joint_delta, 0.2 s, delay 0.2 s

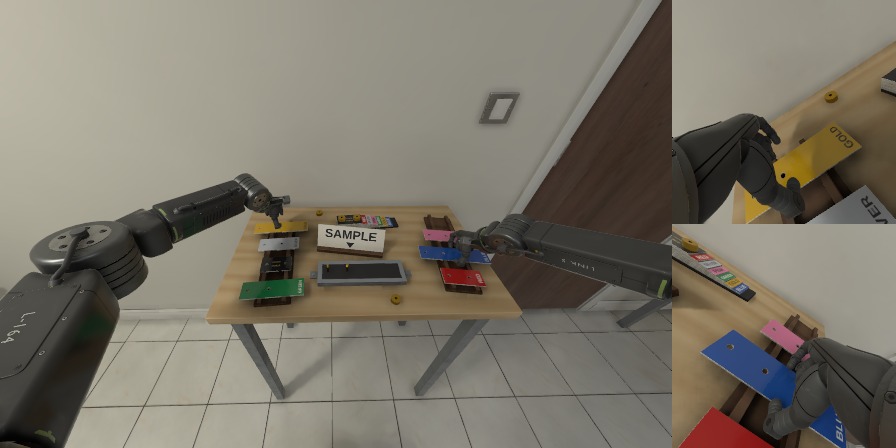R joints 100 66 -120 95 -112 36 -127, 577 -354 19, 2 16 -99, 99 -13 0, 29, tips 13 11 91, 13 68 92, 5 38 54, -8 35 49, -17 32 46. L joints 86 28 -96 61 70 -48 49, 713 161 48, 1 -15 -99, -100 -7 0, 32, tips 13 -9 91, 13 -70 92, 5 -37 62, -8 -34 55, -18 -33 50. Torso joints 676. Base. Camera 139 -3 506, 77 -2 -64, -2 -100 0

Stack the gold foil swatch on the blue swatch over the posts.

R536501510546492553532485t500504499i501495499m500500500r500500500l500500500 L500501500502500500501501t500500500i500500500m500500500r500500500l501500499 B500500500
